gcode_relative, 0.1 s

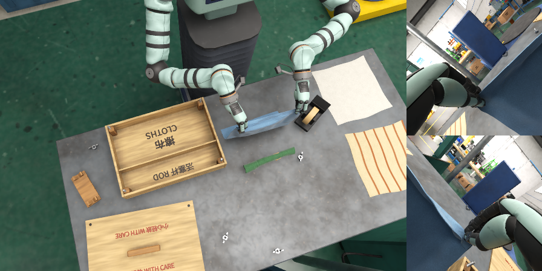R 538 -106 1038, 32 4 -95, 94 13 32, 0, tips 13 37 103, 18 45 104, 3 46 105. L 540 120 1039, 40 -7 -91, -90 16 -41, 0, tips 12 -36 106, 19 -43 106, 3 -41 106. Base. Camera 849 -361 2091, -29 10 -95, 31 95 1

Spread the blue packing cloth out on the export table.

T1 G91 G1 X6.2 Y0.2 Z-6.2 A-0.3 B0.1 C0.0 S0.0
T2 G91 G1 X6.0 Y-0.4 Z-6.1 A0.1 B0.3 C0.0 S0.0
